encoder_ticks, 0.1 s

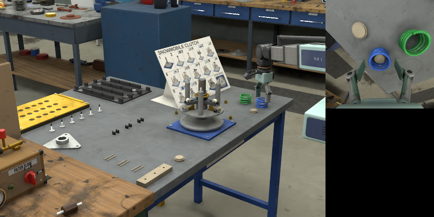R joints 35 80 97 97 0 -80 85, 578 -366 45, 0 0 -100, 86 -50 0, 73. Torso joints 701. Base. Camera -333 1516 795, 59 -72 -36, -78 -62 -2
2444,2953,97,97,2049,1142,3019,73,701,0,0,2048

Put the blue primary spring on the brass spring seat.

2444,2935,98,98,2049,1162,3019,73,701,0,0,2048
